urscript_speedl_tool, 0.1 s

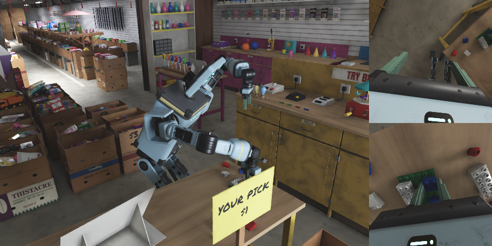R 337 957 1376, 0 100 0, 55 0 -84, 30. L 390 622 1788, 1 100 0, -42 0 -91, 110. Base. Camera 984, -2 38 92, 100 4 0

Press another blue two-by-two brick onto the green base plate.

speedl(in_tool([0.000, 0.000, 0.000, 0.00, 0.00, 0.00]), a=5) # right
rq_move(255) # right
speedl(in_tool([0.000, 0.000, 0.000, 0.00, 0.00, 0.00]), a=5) # left
rq_move(0) # left
set_base([0.000, 0.000, 0.00])
